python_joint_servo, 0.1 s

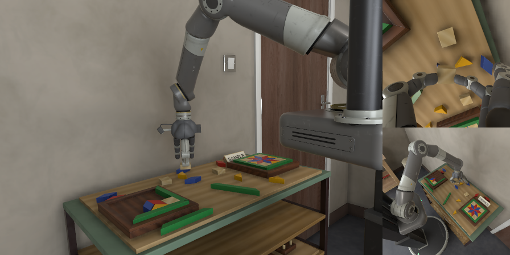R joints -48 53 -34 94 26 52 3, 600 241 887, 1 0 -100, 94 -35 1, 33, tips 0 -30 158, 30 111 168, 0 27 160, -30 110 168. Torso joints 828. Base. Camera -400 635 1182, 91 -39 -14, -40 -92 -5
arm.servo_j([-0.845, 0.932, -0.593, 1.636, 0.449, 0.912, 0.054])
arm.gripper.move(0.033)
arm.move_thumb(0.000, -0.030, 0.158)
arm.move_index(0.030, 0.111, 0.168)
arm.move_middle(0.000, 0.027, 0.160)
arm.move_ring(-0.030, 0.110, 0.168)
torso.move(0.828)
base.move(0.000, 0.000, 0.000)

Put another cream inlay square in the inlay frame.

arm.servo_j([-0.932, 0.891, -0.566, 1.705, 0.440, 0.863, 0.058])
arm.gripper.move(0.018)
arm.move_thumb(0.000, -0.028, 0.157)
arm.move_index(0.030, 0.110, 0.168)
arm.move_middle(0.000, 0.024, 0.159)
